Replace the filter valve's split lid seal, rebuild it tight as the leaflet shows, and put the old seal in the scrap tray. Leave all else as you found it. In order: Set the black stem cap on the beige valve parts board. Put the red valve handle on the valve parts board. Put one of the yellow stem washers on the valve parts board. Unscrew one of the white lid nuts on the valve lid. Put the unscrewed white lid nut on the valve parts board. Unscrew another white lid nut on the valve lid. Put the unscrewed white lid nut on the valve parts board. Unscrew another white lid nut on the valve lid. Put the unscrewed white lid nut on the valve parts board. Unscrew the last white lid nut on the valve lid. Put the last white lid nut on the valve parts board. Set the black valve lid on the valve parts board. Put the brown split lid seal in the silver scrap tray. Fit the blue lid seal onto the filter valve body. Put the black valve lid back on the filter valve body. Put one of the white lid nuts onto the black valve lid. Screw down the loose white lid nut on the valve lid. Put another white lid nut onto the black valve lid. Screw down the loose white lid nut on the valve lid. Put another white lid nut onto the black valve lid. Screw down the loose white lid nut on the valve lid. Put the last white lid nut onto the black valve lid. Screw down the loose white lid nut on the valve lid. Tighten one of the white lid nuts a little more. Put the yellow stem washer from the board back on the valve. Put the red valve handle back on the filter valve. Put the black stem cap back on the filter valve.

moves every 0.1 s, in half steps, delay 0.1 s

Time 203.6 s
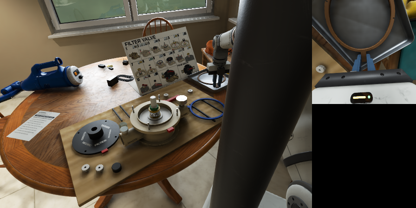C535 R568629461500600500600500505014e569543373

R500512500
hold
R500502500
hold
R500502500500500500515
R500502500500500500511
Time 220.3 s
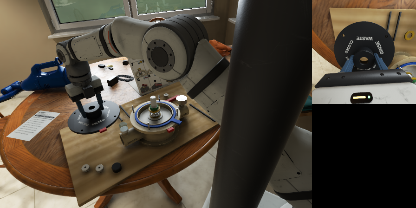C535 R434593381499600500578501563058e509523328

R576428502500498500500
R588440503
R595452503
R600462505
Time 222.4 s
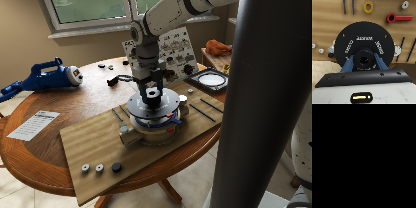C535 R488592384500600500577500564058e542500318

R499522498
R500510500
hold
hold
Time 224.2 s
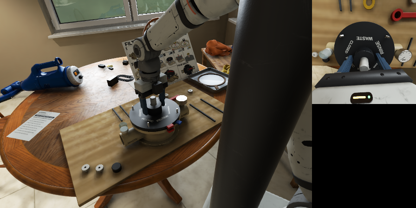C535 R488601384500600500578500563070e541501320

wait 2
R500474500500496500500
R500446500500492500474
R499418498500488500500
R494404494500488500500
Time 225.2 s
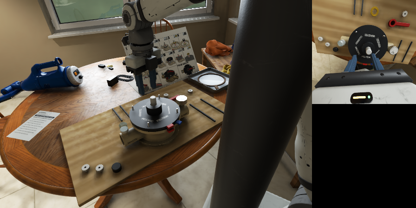C535 R480575377500600500567500574044e543498312

R426536433500486500500
R429552436498486501500
R436562439498486501500
R437566443500486500500
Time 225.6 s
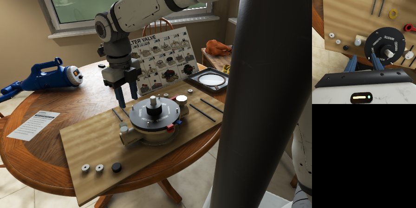C535 R466583364500600500559500580044e536500310

R440568444500486500500
R441570445498486501500
R442572447499488503500
R443576449501488502500
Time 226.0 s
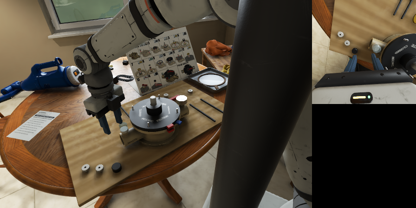C535 R451601351500600500550500587044e525504310

R448578451500486500500
R453578455500486500500
R463566465498488501500
R474550477499492503500
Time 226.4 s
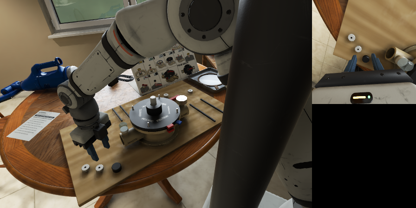C535 R442616342501600500542500591044e514511309

R488528491
R498508496
R502500499500500500500
hold
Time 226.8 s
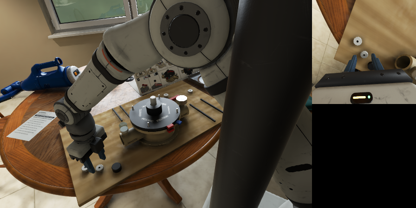C535 R440621339499600500540500592044e512512309

hold
R501508502
R499518503
R501522502
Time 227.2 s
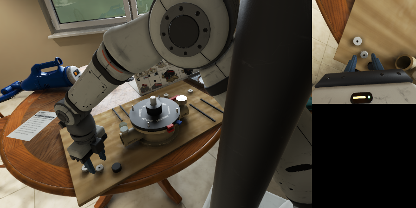C535 R440623340500600500539500592044e511513310

R501520502
R501518502
R500516500
hold
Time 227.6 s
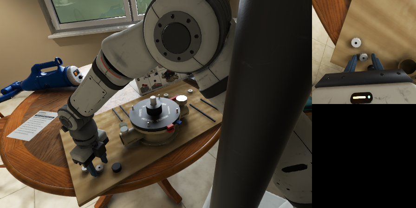C535 R440627340500600500539500592044e509515311

hold
R500500500500500500469
hold
hold
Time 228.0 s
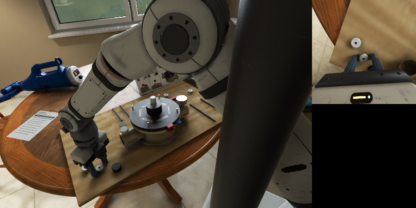C535 R440627340500600500539500592036e509515311

hold
hold
hold
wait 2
R500480500500488500500
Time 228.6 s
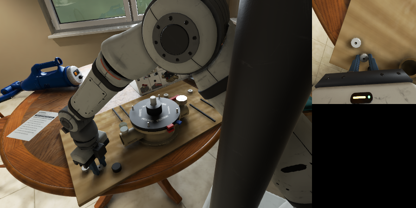C535 R440627340500600500539500592025e509515311

R501462502500474500500
R506452503500468500500
R510450506500466500500
R516452509500464500500
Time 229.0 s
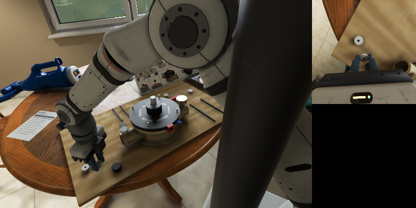C535 R441618341500600500518500598025e514511309

R522454511500464500500
R527458513502464499500
R531460515502464499500
R533464519500466500500
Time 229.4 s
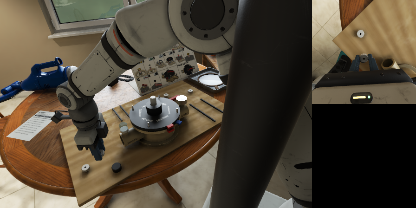C535 R446609343500600500494500600025e520506308

R535468520500466500500
R537470519500464500500
R540472519500464500500
R541474521500464500500
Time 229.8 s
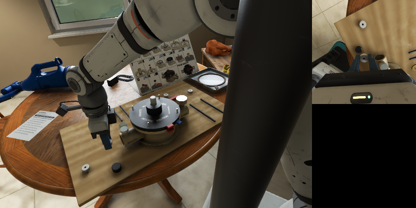C535 R454602347499600500467500595025e528502308

R544476522502466499500
R544480522502466499500
R542482523500464500500
R542482523500464500500
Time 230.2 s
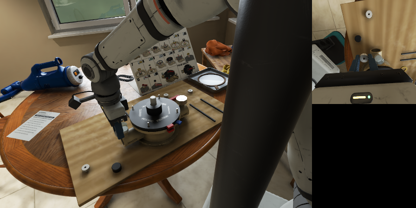C535 R464597353500600500440500580025e535499307

R545484524500466500500
R546486523502466499500
R545488524502464499500
R545492526499464498500
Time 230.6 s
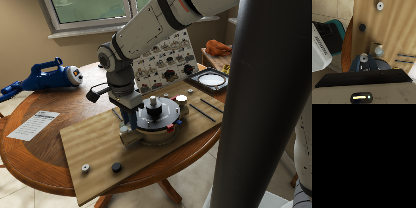C535 R473594357500600500424500564025e541497307

R546496523499466498500
R541504521500468500500
R535510518503470501500
R519510510502482499500
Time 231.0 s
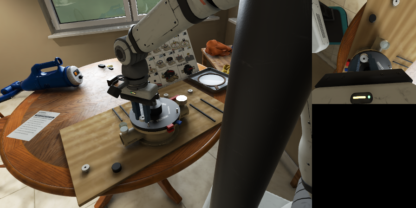C535 R483595363500600500408500540025e545496307

hold
hold
hold
R500508500
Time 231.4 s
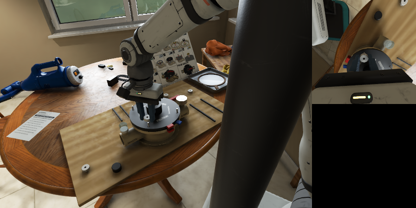C535 R483595363500600500408500538025e545496307

R498516501
R499518503
R498514501
R500508500
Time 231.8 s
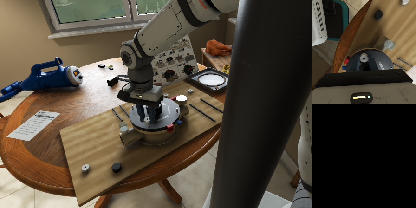C535 R483598363501600500408500538025e543497308

hold
hold
hold
R500510500
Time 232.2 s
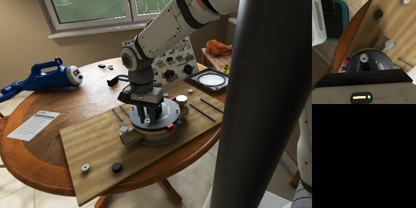C535 R483599363500600500408500538025e543497308

R500518500
R500514500
R500504500501508502500
R498500501501544502500
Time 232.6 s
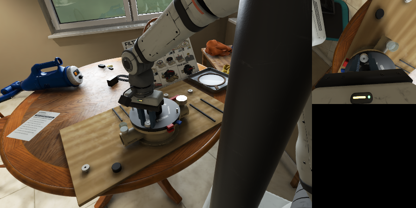C535 R483602363501600500409500540025e542497309

R498500501501584502500
R498500501501604502500
R498500501500606500500
R498500501500606500500
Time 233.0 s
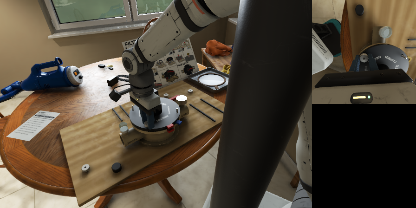C535 R483602363501600500466500594025e542497309

R499500503501608502500
R499500503500608500500
R499500503500606500500
R499500503500606500500
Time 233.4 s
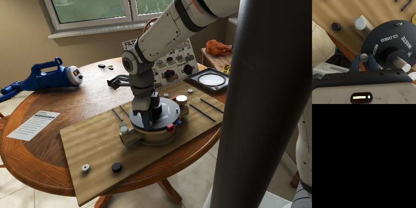C535 R483602363500600500535500594025e542497309

R499500503500608500500
R499500503500608500500
R499500503500606500500
R499500503500606500500
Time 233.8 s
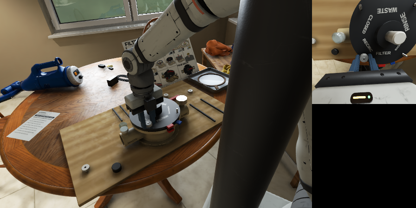C535 R483602363500600500595500530025e542497309

R501500502500606500500
R501500502500608500500
R501500502500608500500
R501500502500606500500
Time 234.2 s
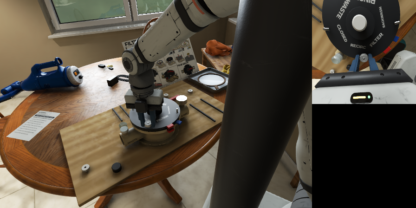C535 R483602363500600500592500461025e542497309

R501500502498606501500
R501500502498608501500
R501500502500608500500
R501500502499606498500
